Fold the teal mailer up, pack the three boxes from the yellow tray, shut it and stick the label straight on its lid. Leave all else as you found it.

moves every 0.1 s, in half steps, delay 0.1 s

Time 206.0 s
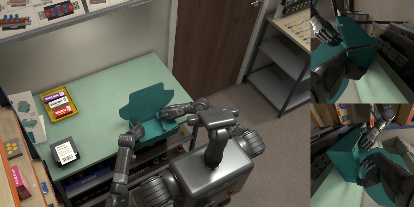C551 R525856517455568558416490446036t510522623i520569624m504576624r488577622l472580609e630843467 L478868494460568561411489455003t515462624i521444625m505444624r488446620l473445609e466848382

R496536493502502489500t508524494i501492498m500497499
R494532494502500489500t509523493i501492498
R495528496501498487500 L500514500
R498528497501498490500t509526492i500489498m500493500r500496500l500497500
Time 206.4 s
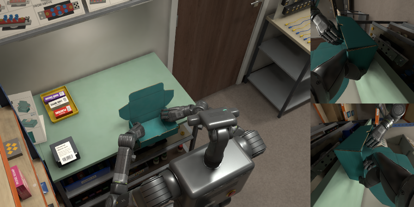C551 R526860518461568562414497449024t508529622i520563623m504571623r488575622l472577609e629844467 L478868494461568561411489455003t515462624i521444625m505444624r488446620l473445609e466848382

Rt509523494i500492499r500491500l500491500
Rt508519495i500495500m500495500
R494518494497498495500t508513497i500498500m500500501
Rt507507499i500501501m500503501
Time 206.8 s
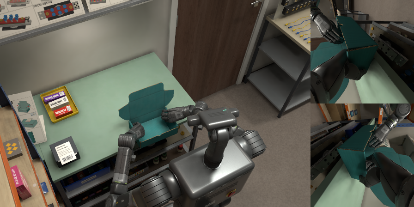C551 R527861518462568563414500449017t509531622i520560623m504565623r488567622l472569609e629844467 L478868494460568561411489455003t515462624i521444625m505444624r488446620l473445609e466848382

Rt507503500i501503501m500504501 Lt507461477m499506497
Rt505501501i501503501m500504501
R497508499501496497500t504511498i500497499m500500499
R502508499503494491500t504526491i500487496m500495498
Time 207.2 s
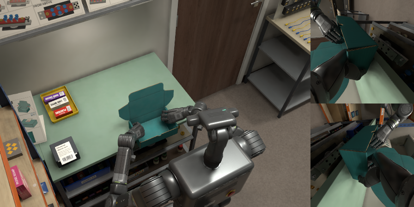C551 R526862517463569562414501448025t512527623i521565625m504569625r488566622l472568609e629844467 L478868494461568561411489455003t515462624i521444625m504444624r488446620l473445609e466848382

R506506501505494490500t506537483i499481493m500491497
R503504501502496492500
R503504501501498494500t505536483i499477491m500492498r500496500l500496500
R503504501i500475491r500495500l500495500
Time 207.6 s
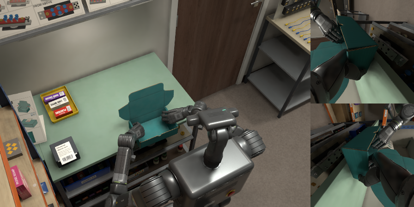C551 R527863517465569563416506446016t513533622i520565624m504561622r488566622l472568609e629843468 L478868494461569561411489456003t515463624i521444625m504445624r488446620l473445609e466848382

R505502504499498498500t505535483i501473490m500494499r500495500
R506502506497496502500i501473490l501497500
R506502506497494502500
R509506503497492502500t501535482
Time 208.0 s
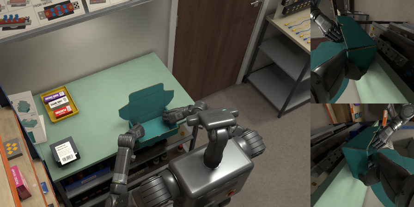C551 R527862518463569562416504445013t517533623i528565625m504558622r488560622l472562609e630842469 L478868494461569561411489456003t515462624i521444625m504444624r488446620l473445609e466848382

R511512502497492499500t497536481i490476490m500499500
hold
Rt497535482i491472488
Rt499532483i495470487m501495498
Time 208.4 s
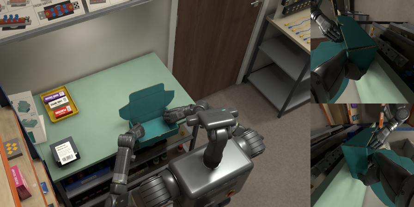C551 R528862518459569560418501443013t515536622i523566626m504560623r488560622l473562609e632842468 L478868494461569562411489456003t515462624i521444625m504444624r488446620l473445609e466848382

R500504504500498496500
R500502504
Rt500532484m501493497
R502504503501496497500 L500512500
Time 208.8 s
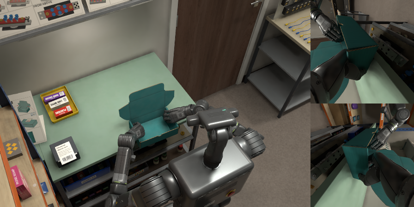C551 R528862518460570560418501443013t514535622i523566626m504561623r488560622l473562609e632841469 L478868494461569562411489456003t515462624i521444625m504444624r488446620l473445609e466848382

R502504503497492502500
R504506502494486506500
R504506502491482508500
R506504501491482508500t498532484m500494498
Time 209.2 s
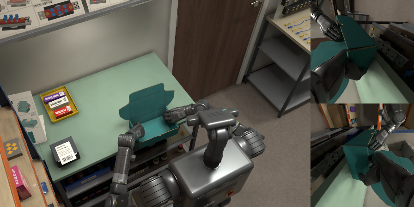C551 R528862518453569555422496438013t514535622i523566626m505560623r488560622l473562609e633841469 L478868494461569561411489456003t515462624i521444625m504444624r488446620l473445609e466848382

R503504501493486507500
hold
Rt498530485i497470487m501493497
hold
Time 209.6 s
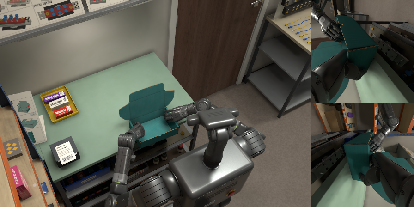C551 R529863518448569550425491435005t511539621i520559624m505559623r488560622l473562609e633840469 L478868494461569561411489456003t515462624i521444625m504444624r488446620l473445609e466848382

hold
Rt503531485i500476489m500494498r499496500l500496500
hold
hold
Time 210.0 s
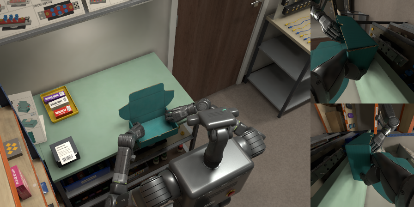C551 R529863518448569550425491435004t510539621i521558624m505558623r487558622l473559609e633840469 L478868494461569561411489456003t515462624i521444625m504444624r488446620l473445609e466848382

R497498499498492501500
R500498500494486506500
R500498500492482510500
R500498500491482513500
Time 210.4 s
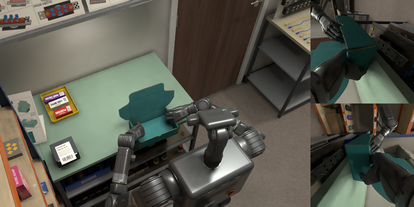C551 R529863518444569546428488432005t510538622i521558624m505557623r487557622l473558609e633840470 L478868494461569561411489456003t515462624i521444625m504444624r488446620l473445609e466848382

R502498499492484510500
R502498496495486508500t502533483i498478490
hold
hold
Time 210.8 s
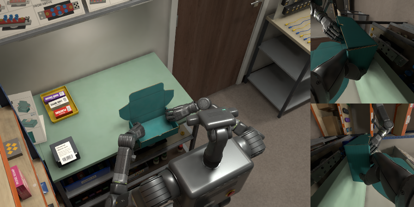C551 R529863519441568544430484431005t510537622i522557624m505557623r487556622l473558609e632840470 L478868494461569561411489455003t515462624i521444625m504444624r488446620l473445609e466848382

R501500494503496498500
R498502494512504492500t501528487i498482492m500498499
R496502493517510489500t498519492i498485494m499500500r501499500
R492504495519514488500t498514495i498487495r501496499
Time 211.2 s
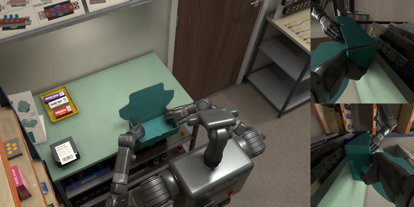C551 R529863518448568552425492435005t509538622i521558625m505558624r487557622l473558609e634840469 L478868494461569561411489455003t515462624i521444625m504444624r488446620l473445609e466848382

R491504497517518486500t499511496i500488495m499500500r501497499
R490506499517520486500t500509497i500490496r500498499
R489506502519522485500t502509497i500491496m500501500r500501500
R491508504519520485500t502508497i499493497r500501500
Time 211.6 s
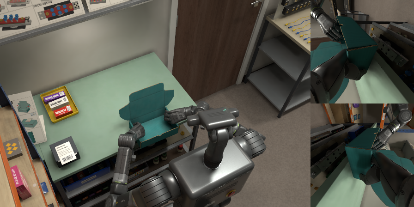C551 R528863518462565566416506446007t509536623i521556624m504558624r488555621l473558609e632842467 L478868494461569561411489455003t515462624i521444625m504444624r488446620l473445609e466848382

R493506504512514490500t502508498i500494498r500499500
hold
R499504506502502499500i500495499
Rt502508498m500501501r500501500
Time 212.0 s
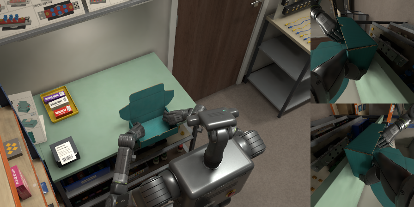C551 R528863518469562572413512452008t510535623i521556624m504559624r488554621l473558609e630844465 L478868494461569561411489455003t515462624i521444625m504444624r488446620l473445609e466848382

Ri500496499r500501500
Rt502509498i500494498m500499500r500499500l500499500
R499508506t502508498i500495499m500499500r500499500
R499514506t502507499i500496499
R499520506t502506499r500499500
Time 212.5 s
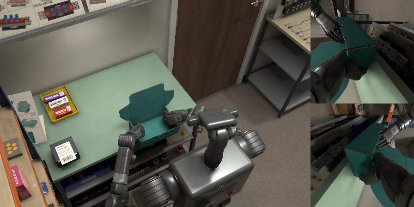C551 R528864518469562572413512452008t510535623i521556625m504559624r488554622l473557609e630844465 L478868494461569561411489455003t515462624i521444625m504444624r488446620l473445609e466848382

R498522504t503506499m500501500
R498520504i500497499
R499520503
R499522503
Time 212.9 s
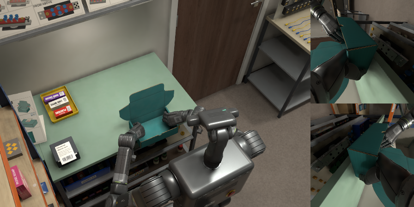C551 R528866519469562572413512452009t510534624i521556625m504559624r488554622l473557609e630845464 L478868494461569561411489455003t515462624i521444625m504444624r488446620l473445609e466848382

R499526503t503506498
R499528503 L498514501
R500528504t506507498i499499499r500501500
Ri499499500
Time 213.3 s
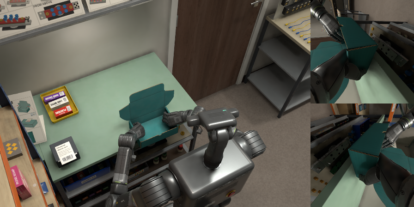C551 R528867519470563571413512452010t511533624i521556624m504560624r488554622l473557609e630845464 L478868494461569561411489455003t515462624i521444625m504444624r488446620l473445609e466848383

R502524503
hold
Rr500499500
hold
R500520504 L498512501
R500510504 L498506501
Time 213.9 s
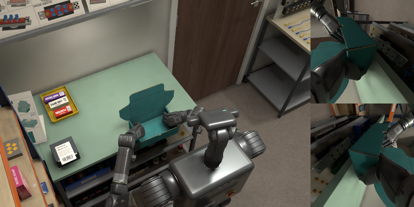C551 R528867518470564571413512452009t513533624i520556625m504560624r488553622l473557609e629845465 L478868494461569561411489455003t515462624i521444625m504444624r488446620l473445609e466848383

R500498507r500501500 L497500502
R491496520506498501500r500500499l500499500 L490498514
R481498534i500498499 L480500527500500500500
R474500541504496502500t500504499 L474500538500498500500
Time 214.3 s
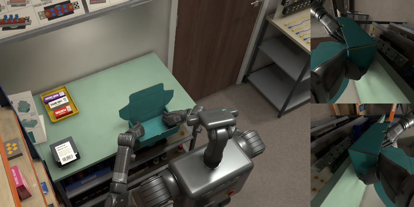C551 R525867522470563571413513452009t515535624i520557625m504560624r488554621l473556609e628844467 L476868497461569561411489455003t515462624i521444625m504444624r488446620l473445609e465847385

R474500541r500501500 L474500538t505465481i499522489m501505498
R475500540t499503500r500501501 L475500535500498500500t506462478i499524488m501506498
R475500540t500504499 L473500536
R475500542501496502500t500505499 L473500536502498499500t506462478i500524488
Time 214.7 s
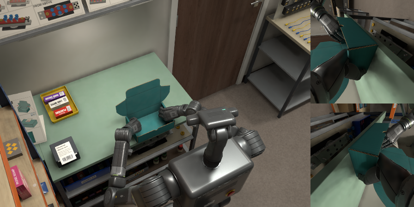C551 R521867530469563571414513451009t514534624i520557625m504560624r488555622l473556609e622842472 L471868504460569560412488454003t515462623i519443625m504444624r488446620l473445609e464845391

R475500542t500506498i500497499r500499500 L474500538502498499500
R474500541m500499500 L473500536
R474500541503496501500 L473500536500498500500
R474500541 L473500536500496500500
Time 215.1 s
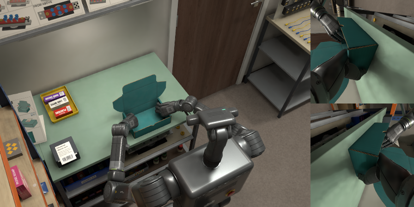C551 R516867537468563571415513450008t515535624i521557625m504559624r488554622l473556609e615840476 L467868511460569560412489454003t515462623i521443625m504444624r488446620l473445609e464842397

R477500538501496502500t499504499 L477500534t503470486i499519492m500505498r500504498e506490532
R485496524496496500500t500501500i500499500 L484494520502502499500t501489496i499507497m500502499r500501499e503494519
R494490509491494501500t500499500i500501500m500501500r500501500l500501500 L495490503502508499500t500501500i499500500m500499500r500499500
R500486500487492499500t500499500i500501500m500502500r500502500l500502500 L500488493502510496500t498501500i496499500m500498500r500498500l500498500
